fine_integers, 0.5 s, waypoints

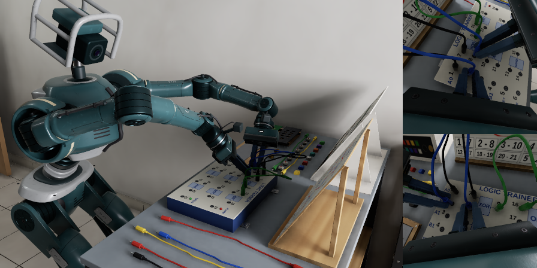R 570 50 74, 67 15 -73, 22 -97 0, 11. L 590 110 73, -5 -68 -73, -100 8 -1, 11. Base. Camera 742 -1000 600, -27 89 -36, 96 30 0
56981,4964,7399,-28261,-3192,-11252,1136,58967,11046,7251,16989,-18493,6821,1149,0,0,0

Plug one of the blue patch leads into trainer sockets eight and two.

57043,5007,5182,-28259,-3315,-11208,0,58989,11041,5015,17038,-18510,6718,8,8,1,0
